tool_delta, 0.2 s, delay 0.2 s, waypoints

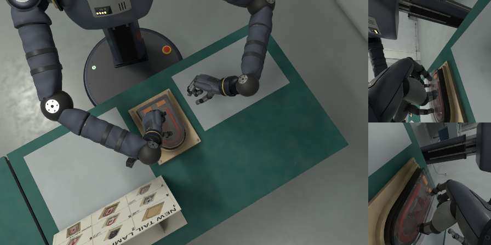R -74 1353 366, 49 82 29, -51 -1 86, 51, tips 15 2 125, 16 91 126, 7 45 63, -10 43 56, -22 41 51. L 37 1314 448, -49 79 -37, 70 11 -70, 12, tips 15 -28 125, 15 -67 126, 7 -43 74, -10 -40 66, -22 -39 59. Base. Camera 1426, 0 97 26, 100 0 0

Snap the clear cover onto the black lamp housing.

R504500506500500500485t501522500i501480500m500500501r500500500l501499501 L500500500500500501501t500500500i499500500m500500500r500500500l500500500 B500500500
